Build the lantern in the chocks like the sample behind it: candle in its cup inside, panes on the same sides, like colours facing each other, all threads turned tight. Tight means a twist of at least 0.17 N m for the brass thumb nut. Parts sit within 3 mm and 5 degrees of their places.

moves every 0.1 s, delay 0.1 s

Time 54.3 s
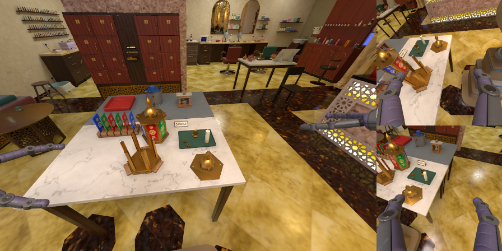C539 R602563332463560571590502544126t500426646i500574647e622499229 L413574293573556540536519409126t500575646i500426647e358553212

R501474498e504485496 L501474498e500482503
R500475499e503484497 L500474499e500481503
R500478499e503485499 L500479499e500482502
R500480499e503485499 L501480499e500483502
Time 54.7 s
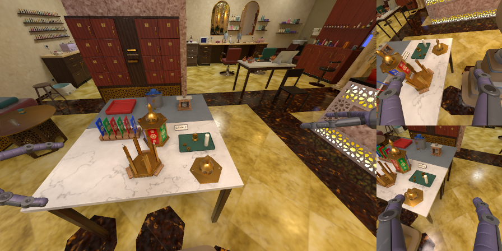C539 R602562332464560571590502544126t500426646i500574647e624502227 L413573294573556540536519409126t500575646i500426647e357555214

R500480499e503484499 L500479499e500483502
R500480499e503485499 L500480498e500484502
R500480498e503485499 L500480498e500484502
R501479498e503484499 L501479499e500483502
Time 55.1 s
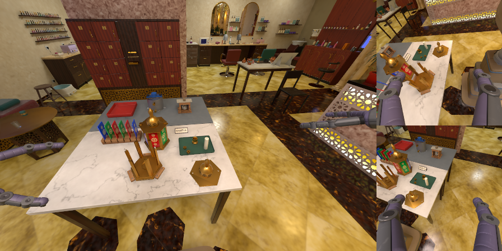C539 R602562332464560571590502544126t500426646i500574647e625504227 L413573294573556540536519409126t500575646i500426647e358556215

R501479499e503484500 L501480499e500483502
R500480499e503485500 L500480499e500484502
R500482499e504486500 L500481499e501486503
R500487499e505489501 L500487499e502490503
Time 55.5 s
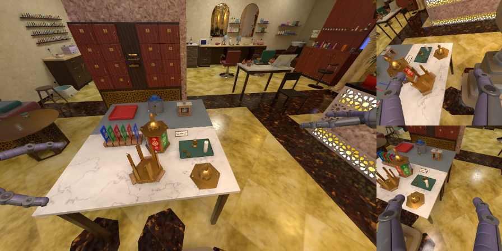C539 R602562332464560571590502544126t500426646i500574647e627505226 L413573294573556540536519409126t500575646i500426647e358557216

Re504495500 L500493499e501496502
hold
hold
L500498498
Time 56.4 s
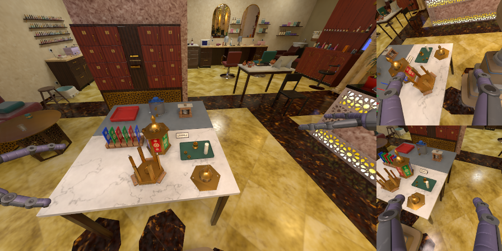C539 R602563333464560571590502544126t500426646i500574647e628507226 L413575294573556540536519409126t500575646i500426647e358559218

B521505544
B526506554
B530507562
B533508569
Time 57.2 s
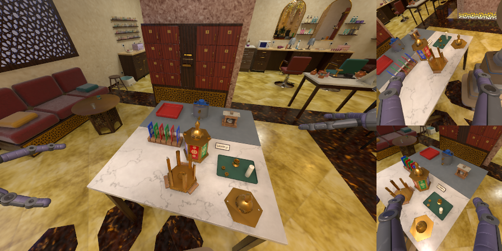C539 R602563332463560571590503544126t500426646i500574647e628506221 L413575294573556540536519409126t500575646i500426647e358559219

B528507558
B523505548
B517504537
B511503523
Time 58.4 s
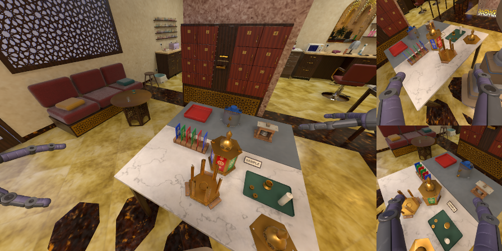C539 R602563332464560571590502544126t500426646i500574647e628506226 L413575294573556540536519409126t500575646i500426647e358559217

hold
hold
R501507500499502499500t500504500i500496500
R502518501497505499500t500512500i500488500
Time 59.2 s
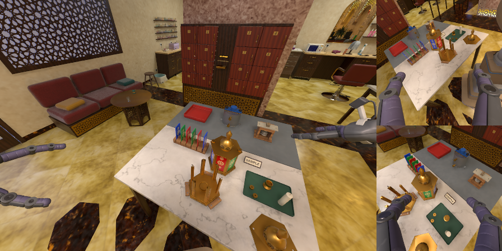C539 R605580334475568569595503531103t500440646i500560647e630507233 L413575294573556540536519409126t500575646i500426647e358559217

R507558504489515497500t500505500i500488500
R508560504489516498500t500506500i500489500
R508560504488515498500t500507500i500488500
R507559505488515498500t500508500i500488500
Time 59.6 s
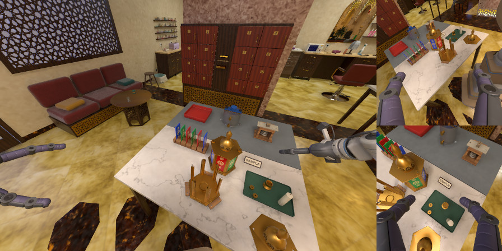C539 R608607336493580559600502509082t500447646i500546647e636518251 L413575294573556540536519409126t500575646i500426647e358559217

R508557504489515499500t500508500i500495500
R510556503489515500500t500508500i500495500e499599514
R510558502488515501500t500508500
R506559504488514501500t500508500
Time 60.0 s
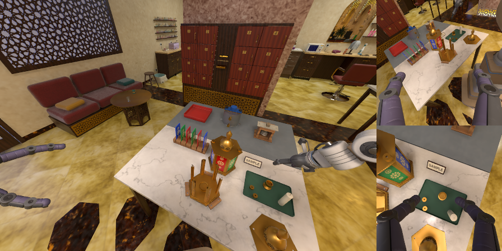C539 R612633338504589544599502487064t500457646i500537647e638552261 L413574294573556540536519409126t500575646i500426647e358559216

R505561505488515502500t500504499i500490498
R505560506489515502500t500502500i500499500
R506553505490513502500t500501500
R506545504492510502500
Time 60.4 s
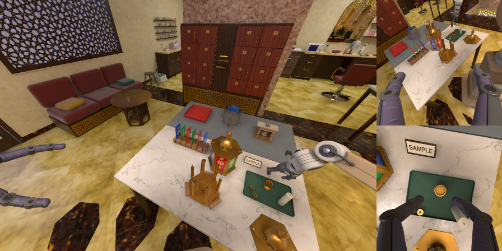C539 R615660339508596526594501465053t500463646i500532646e627577270 L413574294573556540536519409126t500575646i500426647e358559216

R504533503495507501500t500501500
R502521502498504500500i500501500
R501514501499502500500
R501509501500501500500
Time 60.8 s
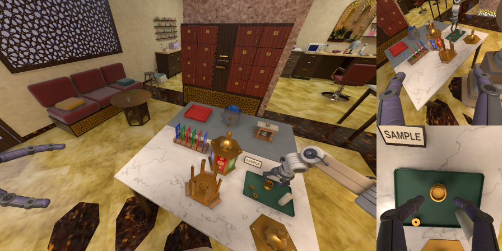C539 R617674340509598517590500457054t500464646i500535647e618585277 L413574294573556540536519409126t500575646i500426647e358559216

R501504500
R501500500
hold
hold
hold
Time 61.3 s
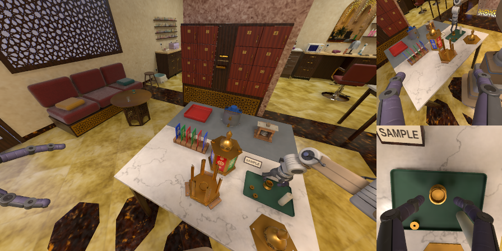C539 R617677340509598517590500456055t500464646i500535647e617586279 L413574294573556540536519409126t500575646i500426647e358559216

hold
R500498499
R500497498
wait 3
R499506501500501501500t500501500i500498500e496498508
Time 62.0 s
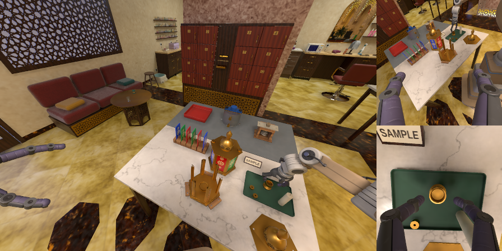C539 R617676340509598517590500456055t500464646i500535647e617586278 L413574294573556540536519409126t500575646i500426647e358559216

R499513503t500508499i500488498e491499512
R500514503t500504500i500497500e490501511
R500512500t500510498i500485497e492502508
R500507499t500499501i500504501e496501504
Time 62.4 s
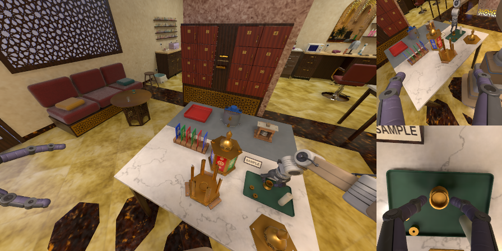C539 R617682341508598517589500455043t500469646i500529646e614585282 L413575294573556540536519409126t500575646i500426647e358559216

hold
Ri500508501
Rt500498500
Rt500506500i500495500
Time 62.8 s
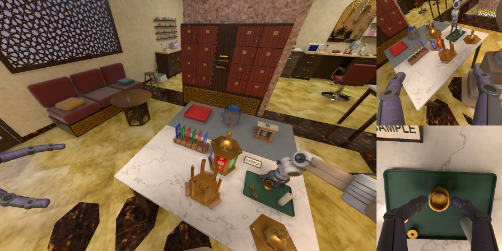C539 R617683341508598517589500455047t500468646i500532647e614586282 L413574294573556540536519409126t500575646i500426647e358559216

Rt500506500i500495500
R500498499t500506500i500495500
Rt500506500i500495500
Rt500501500i500495500
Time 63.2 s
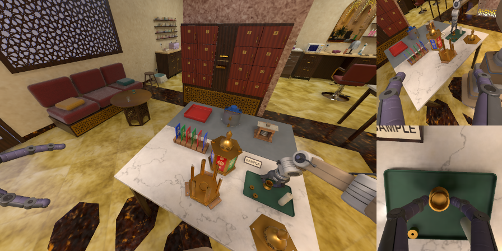C539 R617683341508598517589500455037t500474646i500527647e614585282 L413574294573556540536519409126t500575646i500426647e358559216

Ri500499500
Rt500506498i500494498
R500495499t500512496i500487496
R500490499t500515495i500482494e505493501
R501482499500500499500t500513496e509488500
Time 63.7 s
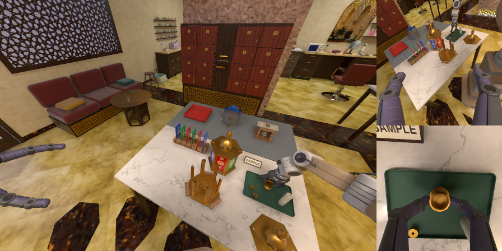C539 R616682341508598517590500455032t500477646i500525646e614585282 L413574294573556540536519409126t500575646i500426647e358559216

R500474499i500481494
R496463498500500500500
R489456498
R474459498
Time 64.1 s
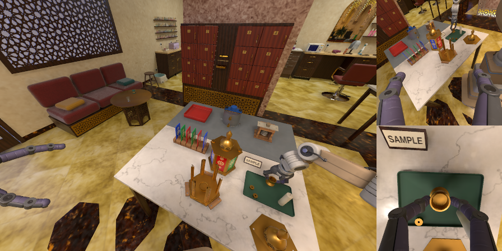C539 R615669341509598517590500455031t500477646i500525646e620579281 L413574294573556540536519409126t500575646i500426647e358559216

R457464499
R447468499e488494519
R442469499e484488527
R441469498e480481533
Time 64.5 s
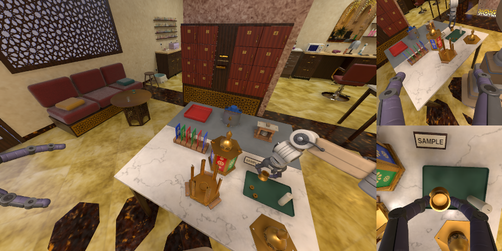C539 R596655341509598518590500456031t500477646i500525646e619575284 L413575294573556540536519409126t500575646i500426647e358559216

R442470498e476471538
R443470498e471462540
R444469497e466460537
R444468497e458461534
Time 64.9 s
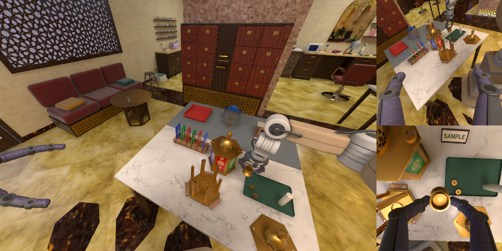C539 R572642340509598518590500456031t500477646i500525646e610563299 L413575293573556540536519409126t500575646i500426647e358559216

R443470498e452462530
R442475498e448465524
R439480497e442465519
R440489497e437469512
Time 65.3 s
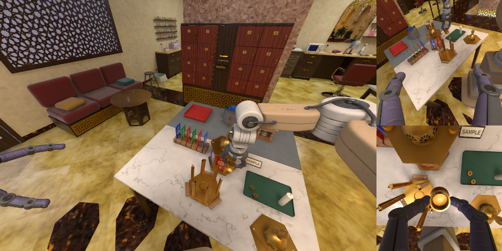C539 R546631339509598517590500455031t500477646i500525646e590547312 L413574293573556540536519409126t500575646i500426647e359559216

R446498497e440478505
R457508498e451493501
R472517499e469509500
R487522499
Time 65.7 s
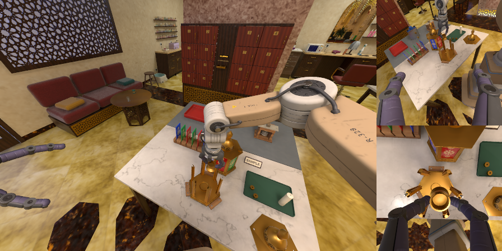C539 R525633338510598517589499455031t500477646i500525646e565538315 L413575293573556540536519409126t500575646i500426647e359559216

R496522499
R500516498
R501510498
hold
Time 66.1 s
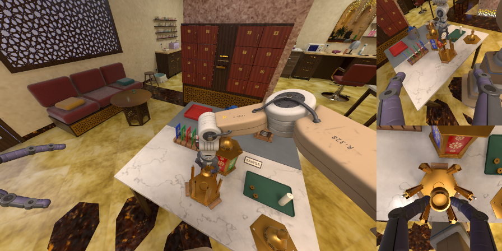C539 R522642338509598517590499455031t500477646i500525646e560545314 L413575293573556540536519409126t500575646i500426647e359560216

hold
hold
R501499499
hold
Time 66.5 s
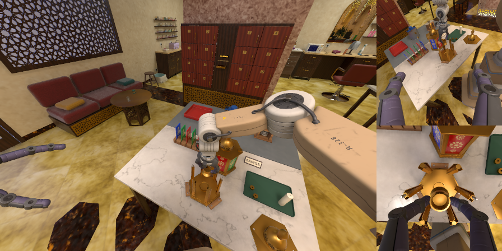C539 R522642338509598517590500455031t500477646i500525646e560546315 L413575293573556540536519409126t500575646i500426647e359560216

R501504499
R501510499
R501517499
R501525499499499500500
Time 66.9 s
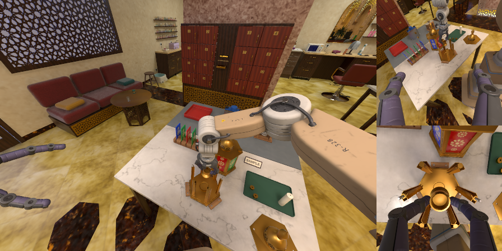C539 R522646339509598517590500455031t500477646i500525646e559548314 L413575293573556540536519409126t500575646i500426647e359560216

R501534499
R501539499500500500500
R502539499
R502536499
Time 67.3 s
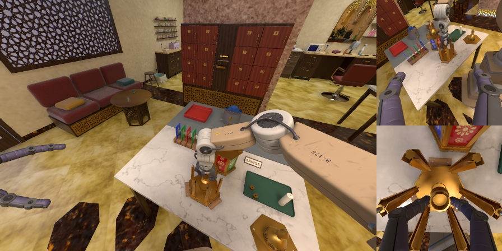C539 R522662339509598515590498456031t500477646i500525646e556558313 L413575293573556540536519409126t500575646i500426647e359560216

R501528499
R501521498
R501514499
R501509499e496513495
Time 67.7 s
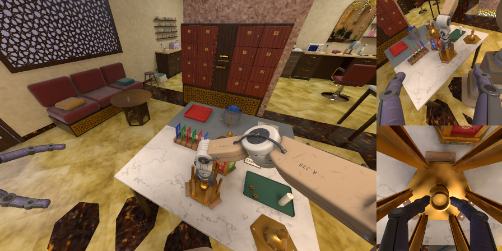C539 R522675338509598516590499456031t500477646i500525646e551568309 L413575293573556540536519409126t500575646i500426647e359560216

R502507499
R502506499
R501504499
R501502498
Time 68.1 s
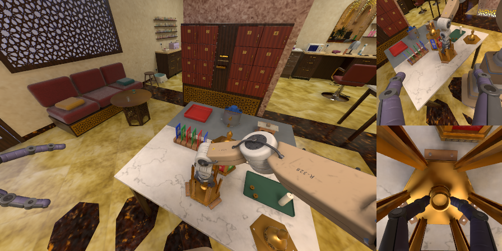C539 R522678339509598516590499456031t500477646i500525646e551572307 L413575293573556540536519409126t500575646i500426647e359560216

hold
hold
R501498499t500506498i500490497
R501497500t500501500i500499500
R501494500t500498500i500502500
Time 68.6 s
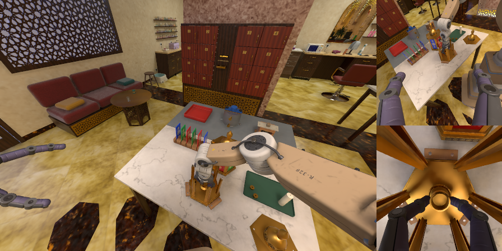C539 R522679339509598516590499456032t500477646i500525646e550573307 L413575293573556540536519409126t500575646i500426647e359560216

R501490499t500496500i500504500
R502484499t500492500i500506500
R502477499i500506500
R501468498t500496500i500502500
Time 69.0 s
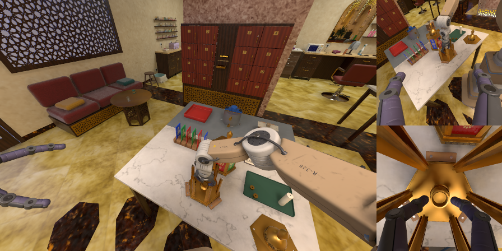C539 R522674339509598516590499456043t500470646i500530647e552570309 L413575293573556540536519409126t500575646i500426647e359560216

R502458499
R502447499
R503443499
R508451501498503500500
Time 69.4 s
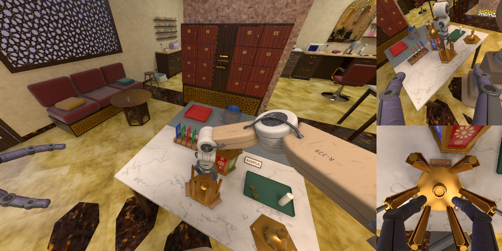C539 R522654339509598517590500456047t500468646i500532647e558558313 L413575293573556540536519409126t500575646i500426647e359560216

R516464503497508501500
R530480507495515503500
R542492510493521505500
R552497510492526507500
